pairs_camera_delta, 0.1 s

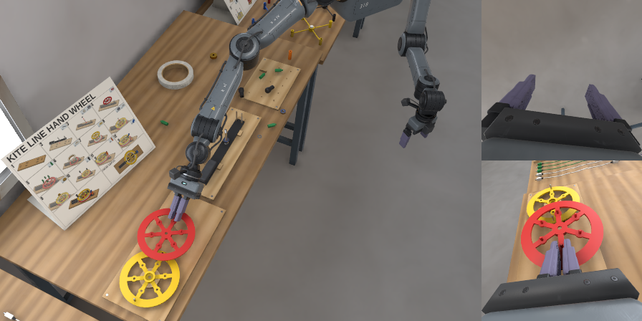R -203 172 1396, -35 94 3, -91 -34 25, 11. L 663 -84 1732, 0 59 81, 88 -38 27, 94. Base. Camera 2097, 0 -59 -81

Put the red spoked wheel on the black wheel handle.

R: position x=+1 y=+11 z=+13 grip=-11 | L: position x=+0 y=+0 z=+0 | base forward=+0 left=+0 turn_left=+0.0
